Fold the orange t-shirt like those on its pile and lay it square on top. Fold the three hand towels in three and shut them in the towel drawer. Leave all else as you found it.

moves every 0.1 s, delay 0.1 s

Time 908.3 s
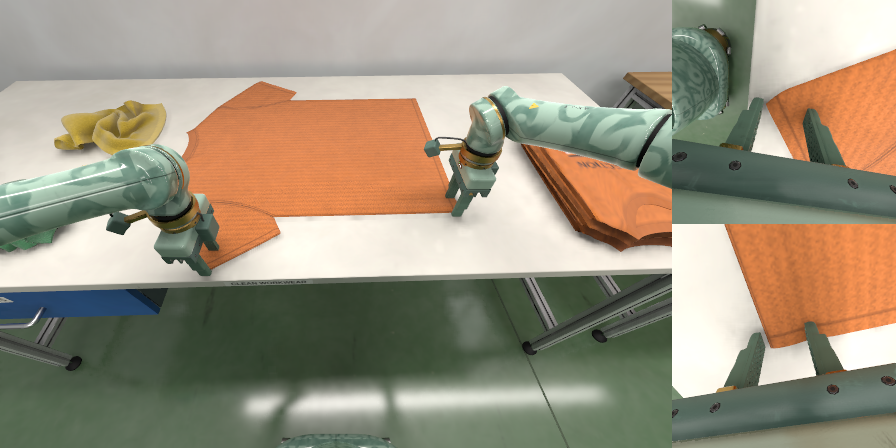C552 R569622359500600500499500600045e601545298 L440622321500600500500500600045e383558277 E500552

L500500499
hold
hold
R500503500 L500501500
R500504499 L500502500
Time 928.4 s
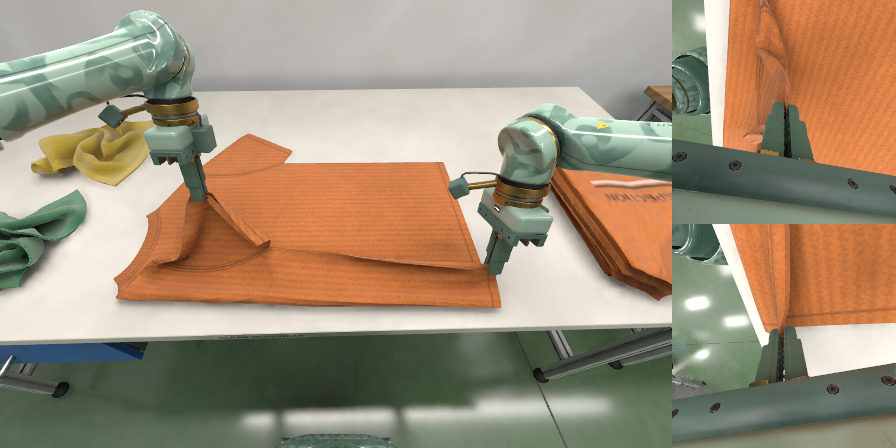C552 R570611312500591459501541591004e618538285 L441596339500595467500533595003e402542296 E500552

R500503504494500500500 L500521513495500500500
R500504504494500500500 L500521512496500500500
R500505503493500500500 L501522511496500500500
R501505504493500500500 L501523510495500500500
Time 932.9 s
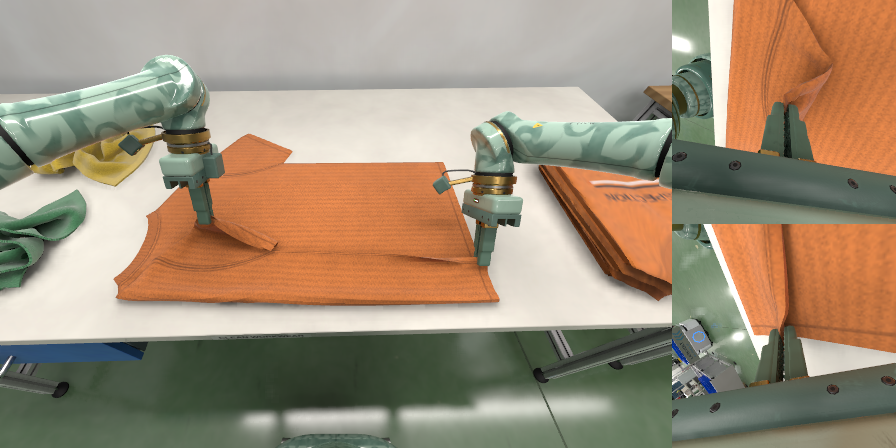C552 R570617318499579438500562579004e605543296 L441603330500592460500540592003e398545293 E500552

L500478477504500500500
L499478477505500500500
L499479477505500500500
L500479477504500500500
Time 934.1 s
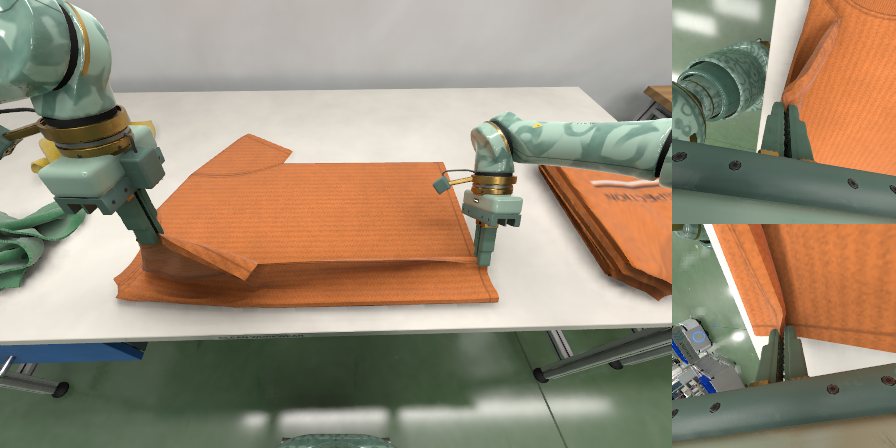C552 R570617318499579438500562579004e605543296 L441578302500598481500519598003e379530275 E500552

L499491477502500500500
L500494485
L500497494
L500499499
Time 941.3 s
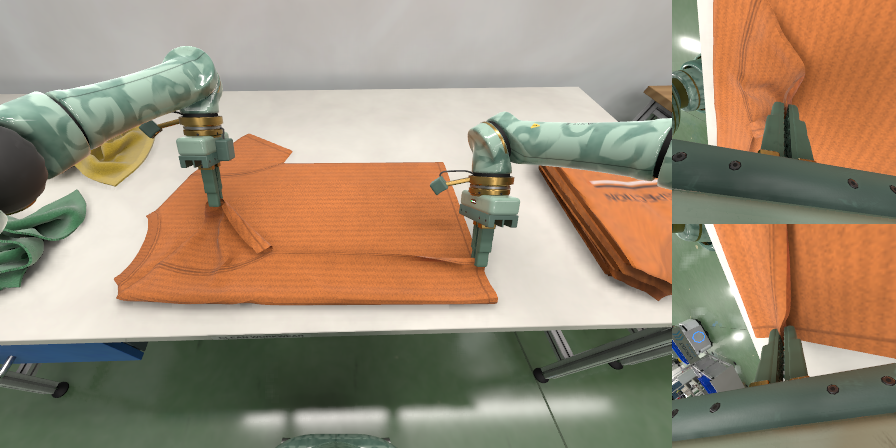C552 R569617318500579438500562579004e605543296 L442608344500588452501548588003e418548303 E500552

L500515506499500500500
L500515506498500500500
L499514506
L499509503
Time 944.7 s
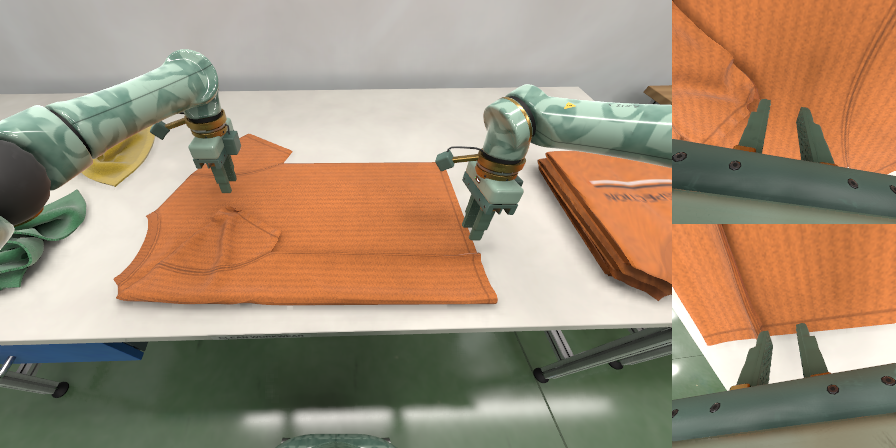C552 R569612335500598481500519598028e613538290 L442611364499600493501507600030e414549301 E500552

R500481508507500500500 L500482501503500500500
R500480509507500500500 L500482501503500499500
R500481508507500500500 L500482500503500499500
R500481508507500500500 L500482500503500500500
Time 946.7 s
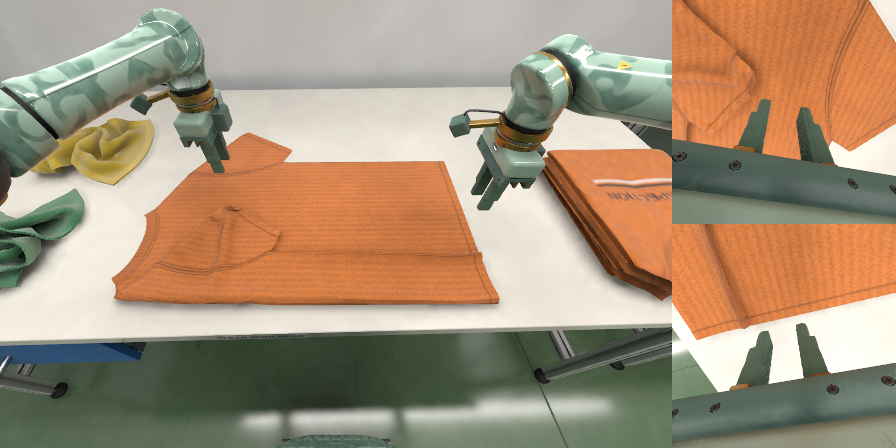C552 R569599340500600500501500600028e616533287 L442599363500600500501500600030e409548300 E500552

R500522500e505527505 L499521500e494530505
R500515499e505524504 L499514499e493524505
Re504516502 Le495514503
L500499499
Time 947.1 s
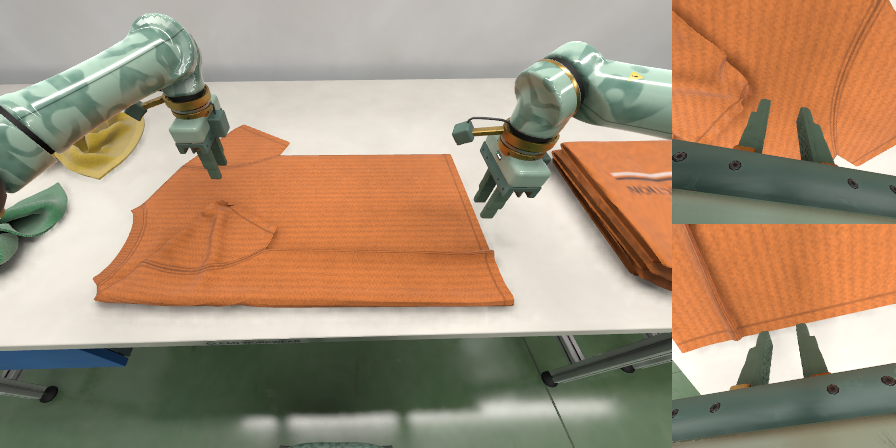C552 R569597335500600500501500600028e619535283 L442598359500600500501500600030e406549296 E500552

hold
hold
hold
R500500500
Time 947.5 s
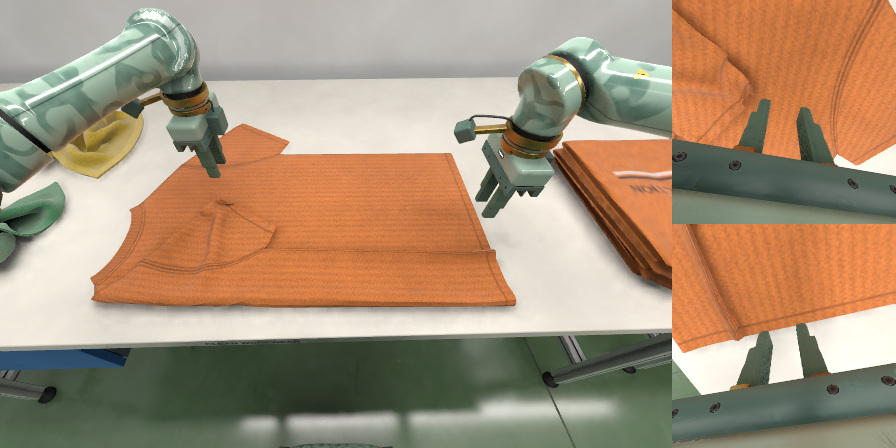C552 R569597336500600500501500600028e619535283 L442597359500600500501500600030e406549297 E500552

B501500499
B504501496
B507502492
B509502488
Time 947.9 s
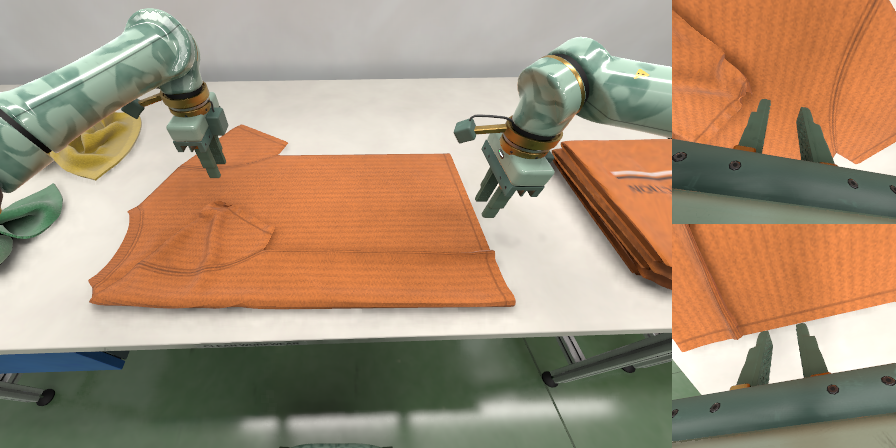C552 R569597336500600500501500600028e619535284 L442597359500600500501500600030e406549297 E500552

B512503485
B515504483
B517504480
L500500500 B518504478
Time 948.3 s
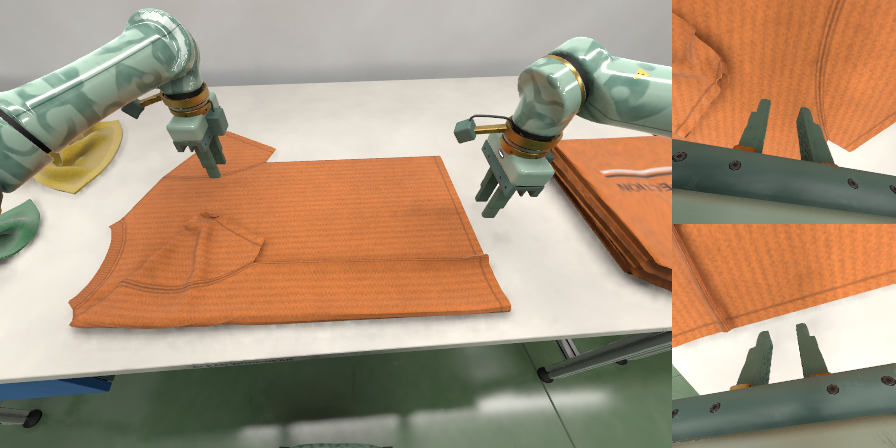C552 R569597336500600500501500600028e619535284 L442597359500600500501500600030e407549297 E500552

B519504477
B520505476
B520505476
B520505476
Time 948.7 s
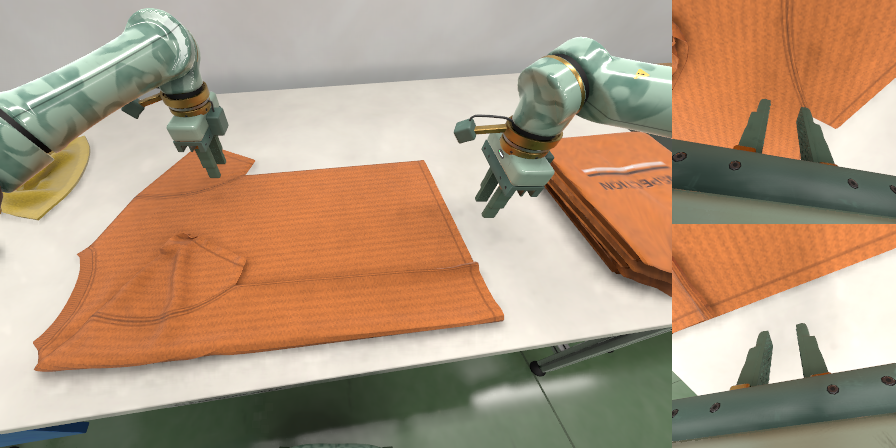C552 R569597336500600500501500600028e619535283 L442597359500600499501501600030e407549297 E500552

B520504477
B519504478
B517504480
B514504482
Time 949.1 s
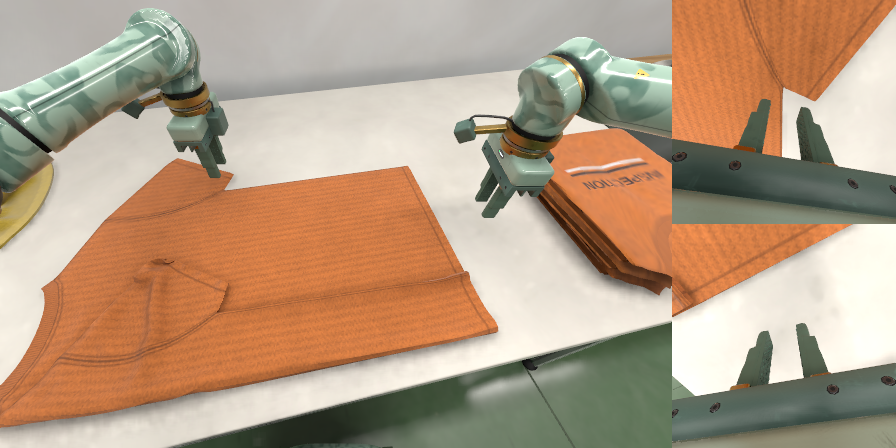C552 R569597336500600500501500600028e619535283 L442597359500600499501501600030e406549297 E500552

B512503485
B510502488
B507501492
B504501495
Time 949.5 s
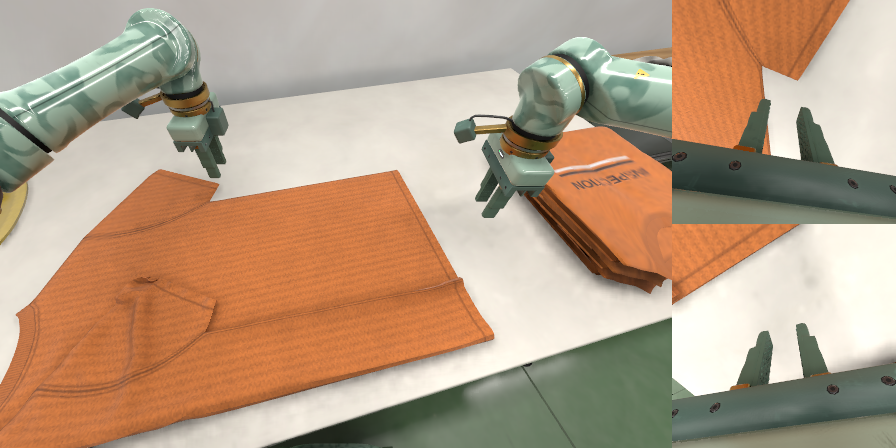C552 R569597336500600500501500600028e619535283 L442597359500600499501501600030e406549297 E500552

hold
hold
hold
hold
R492501507500498500517 L490501502500498500515
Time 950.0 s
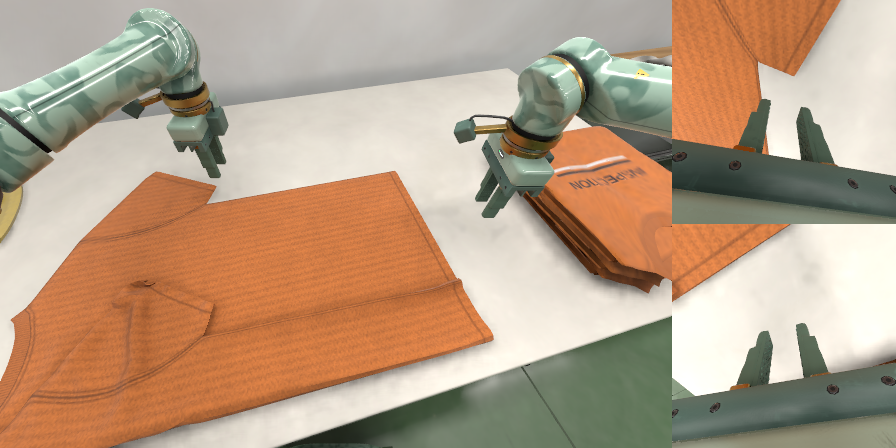C552 R569597336500600500501500600028e619535284 L442597359500600500501500600030e406549297 E500552

R482503515500497500500 L480503504500497500500
R475504522500496500500 L472505506500496500500
R472504526500495500500 L469505507500495500500
R469505529501494500500 L465505508501494500500
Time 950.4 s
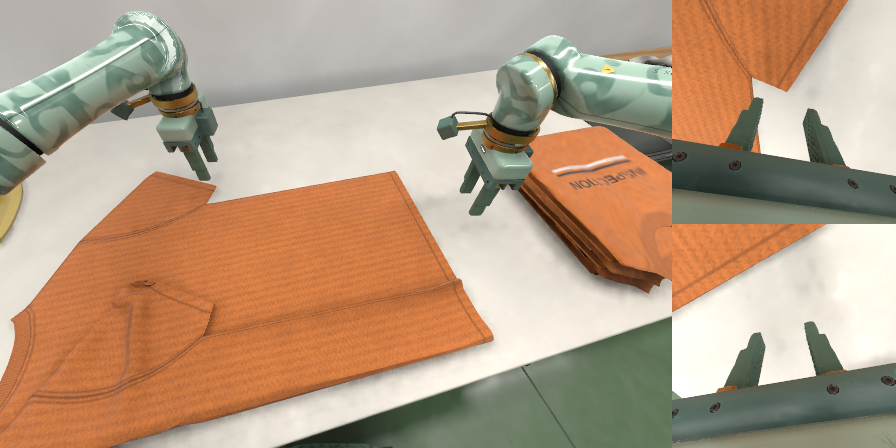C552 R561599343500600499496501600045e609536292 L433599361500600499496501600045e404550295 E500552

R466506530501494500500 L463506508501494500500
R465506531501494500500 L461507508500493500500
R465506531501493500500 L461507508500493500500
R468506529501494500500 L464507508500494500500
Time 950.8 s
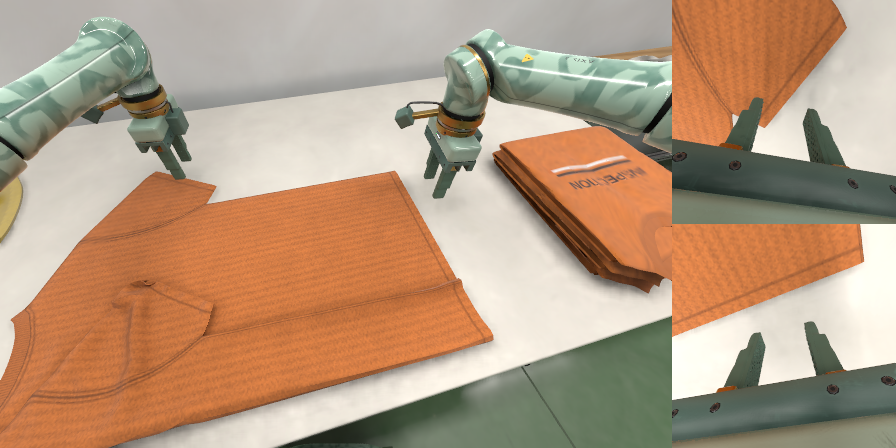C552 R547601356500600499487501599045e590537302 L417602364500600499487501599045e402551294 E500552

R470505527501495500500 L467505507501495501500
R474504524501495500500 L472504506501495501500
R479503520502496500500 L477503505501496500500
R488502512 L487502503500498500500
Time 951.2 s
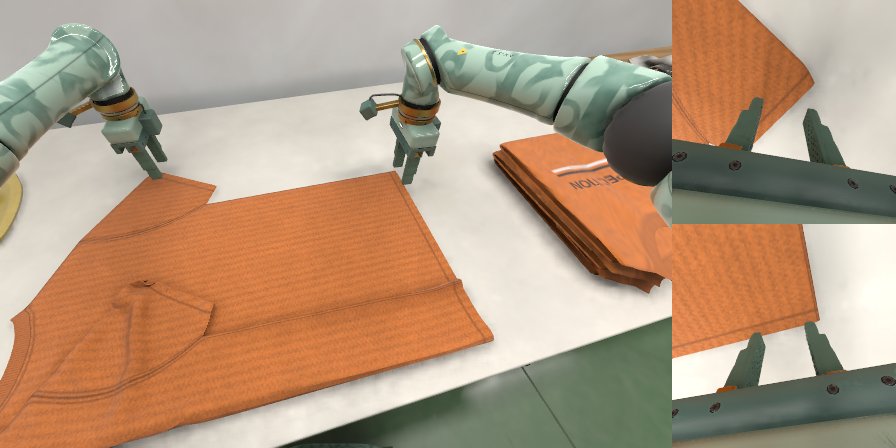C552 R535604367500600499479501598045e571540306 L404604367500600500479500598045e404550295 E500552

R496501504501499500500 L496500501
hold
hold
R501505501 L497506500
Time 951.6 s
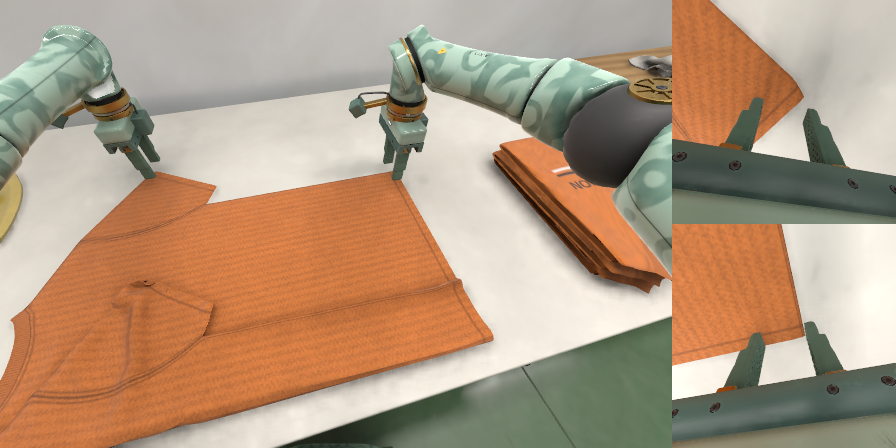C552 R533604369500600500478500597045e569540307 L402605368500600500478500598045e405550296 E500552

R502511502 L496512500
R503515503 L496515500
R503513503 L496514500
R501508501 L497508500
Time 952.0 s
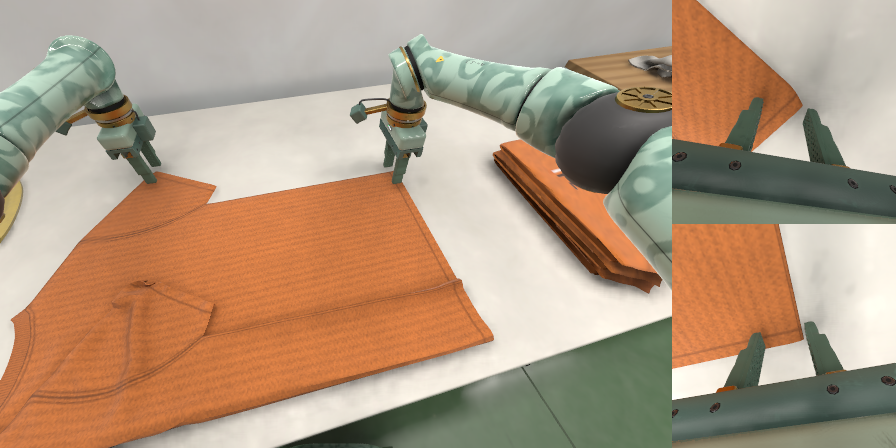C552 R534609370500600500478500598045e567544307 L400610368500600499478501598045e406552296 E500552

hold
hold
hold
R500501500500500500497 L500501500500500500497
hold
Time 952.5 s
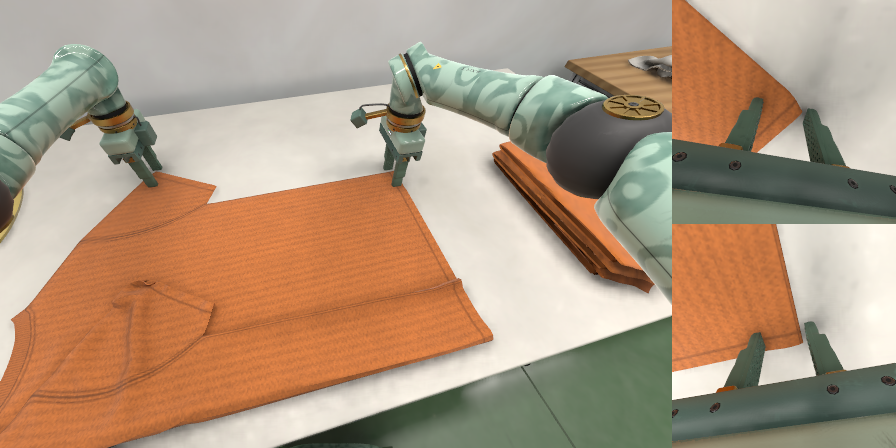C552 R534610370500600500478500598045e566544307 L399611368500600500478500598045e407552297 E500552

R500501500500500500497 L500501500501500501497
hold
R500501500501500500497 L499501500500500500497
hold
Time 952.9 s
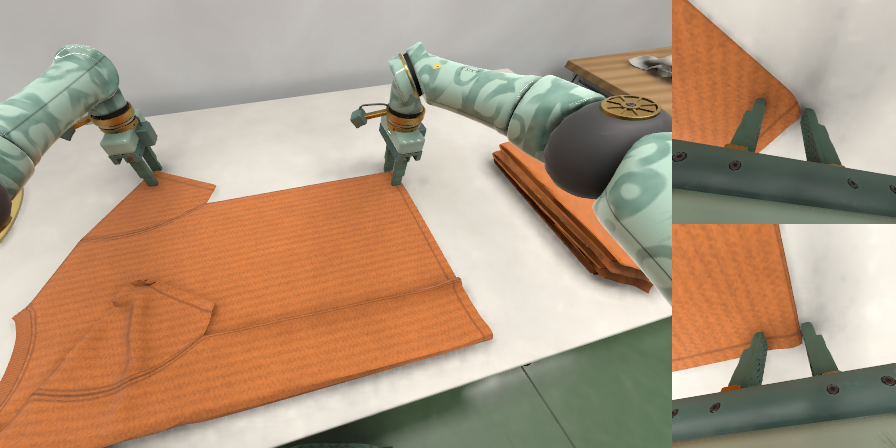C552 R534610370500600500478500597036e567544307 L400611368500600500478500598037e407552297 E500552

R501501500500500501497 L500501500500500500497
hold
R500501500500500500497 L500501500501500500497
hold
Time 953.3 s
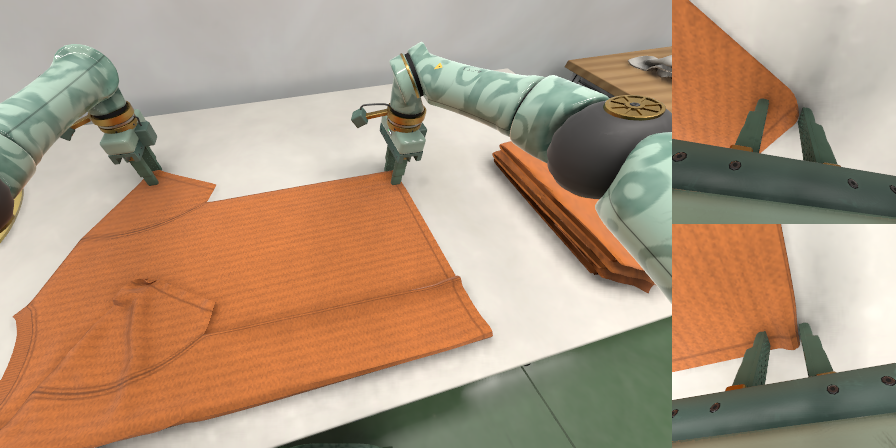C552 R534610370500600500478500598031e567544307 L399611368500600500478500598031e406552296 E500552

R500501500500500500497 L499501500500500500497
hold
R500501500500500500497 L500501500500500500497
hold
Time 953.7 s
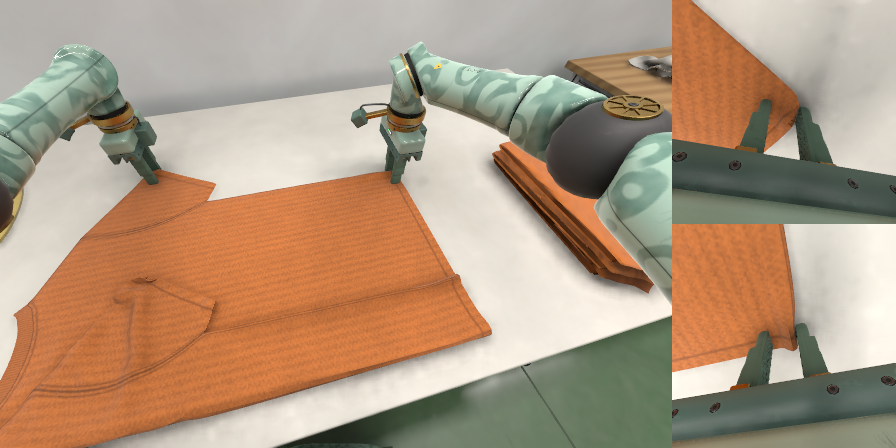C552 R534610370500600500478500598025e566544307 L399611368500600500478500598026e407552297 E500552

R500501500501500500497 L500501500500500500497
hold
R500501500500500500497 L500501500501500501497
hold
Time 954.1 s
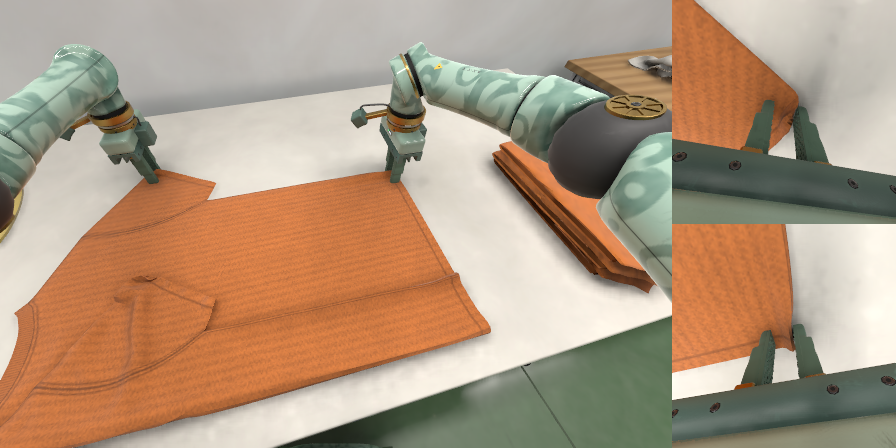C552 R534610370500600500478500598019e567544307 L399611368500600500478501598020e406553296 E500552

R500501500500500500497 L499501500500500500497
hold
R500501500500500500497 L500501500500499500497
hold
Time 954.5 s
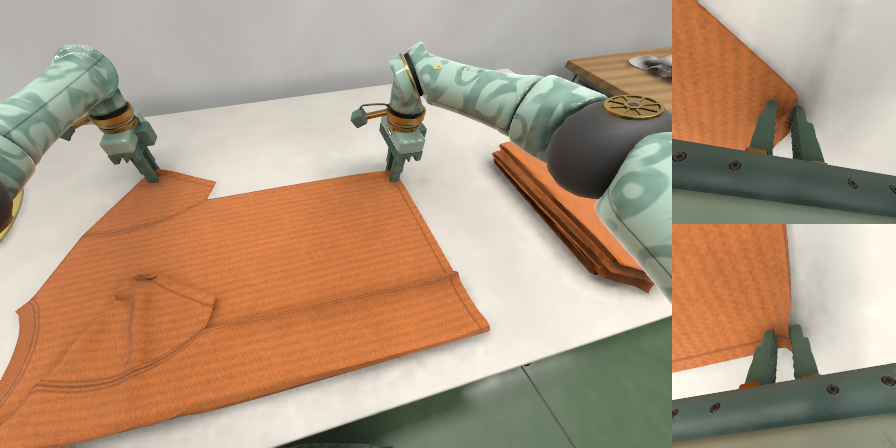C552 R534610370500600500478500598014e567544307 L399611368500600500478500598014e406552296 E500552

R500501500500500500497 L500501500500500500497
hold
R500501500500500500497 L500501500500500500497
hold
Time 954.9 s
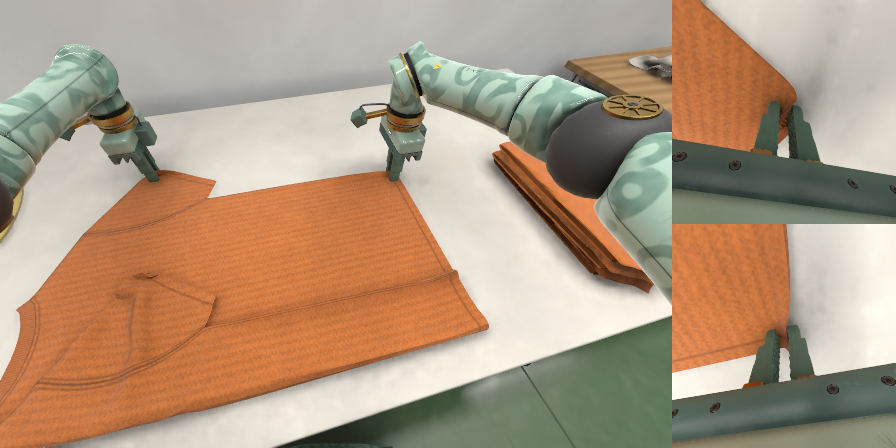C552 R534610370500600500478500598008e566544307 L399611368500600500478500598008e407552297 E500552

R500501499500500500497 L500501500501500500497
hold
L500501500500500500500
hold
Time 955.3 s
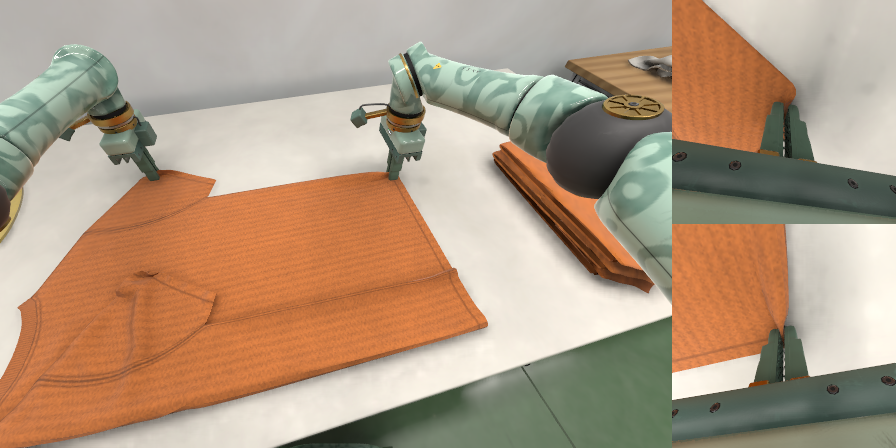C552 R534610370500600500478500598004e567544307 L399611368500600500478500598004e406553296 E500552

hold
R501501500500500500508 L500501500500500500508
R501501500500500500490 L500501500500500500490
hold
